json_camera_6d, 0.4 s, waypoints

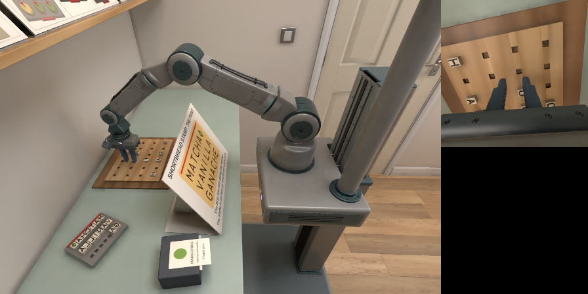R -382 52 964, 2 77 64, -99 -8 12, 26. Base. Camera 710, -3 -77 -64
{"arm": {"position": [-0.382, 0.052, 0.964], "rotation": [-0.142, 0.631, -0.763, -0.990, -0.076, 0.121], "gripper": 0.026}, "base": [0.000, 0.000, 0.000]}

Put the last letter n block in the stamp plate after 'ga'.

{"arm": {"position": [-0.387, 0.014, 1.039], "rotation": [-0.034, 0.639, -0.768, -0.999, -0.005, 0.040], "gripper": 0.026}, "base": [0.000, 0.000, 0.000]}
